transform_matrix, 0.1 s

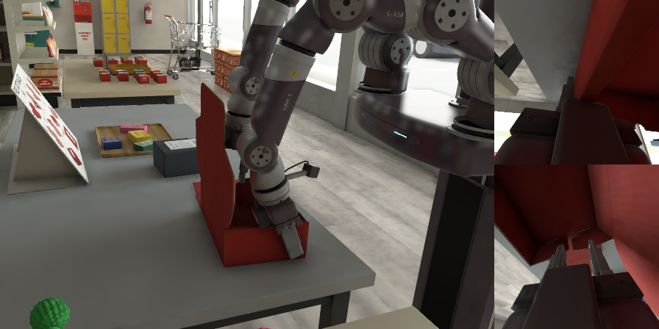R 457 -124 83, 13 0 -99, 99 -7 13, 45. L 380 122 26, -38 -2 -93, 3 -100 0, 14. Base. Camera 659 834 472, -23 -91 -34, -97 23 4
right matrix: 0.071 0.989 0.127 0.457 0.997 -0.071 0.000 -0.124 0.009 0.127 -0.992 0.083; gripper: 0.045
left matrix: 0.926 0.033 -0.375 0.380 0.029 -0.999 -0.016 0.122 -0.376 0.004 -0.927 0.026; gripper: 0.014
base: 0.000 0.000 0.000

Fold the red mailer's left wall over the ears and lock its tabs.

right matrix: 0.071 0.990 0.125 0.455 0.997 -0.072 0.004 -0.125 0.012 0.125 -0.992 0.076; gripper: 0.046
left matrix: 0.909 0.033 -0.415 0.378 0.029 -0.999 -0.016 0.121 -0.416 0.003 -0.909 0.016; gripper: 0.010
